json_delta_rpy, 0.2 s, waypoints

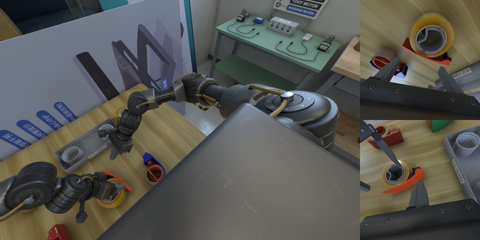R 485 6 128, 1 67 -74, 100 -2 0, 0. L 390 65 127, 15 -30 -94, 89 45 0, 93. Base. Camera 105 -49 757, 42 -39 -82, -69 -73 0

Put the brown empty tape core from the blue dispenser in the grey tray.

{"right": {"position": {"x": -0.6, "y": -0.1, "z": 0.3}, "rotation": {"roll": 0.0, "pitch": -0.1, "yaw": 0.0}}, "left": {"position": {"x": -0.5, "y": 0.0, "z": 0.2}, "rotation": {"roll": 0.0, "pitch": -0.1, "yaw": 0.0}}, "base": {"forward": -23.3, "left": 0.0, "turn_left": 0.0}}
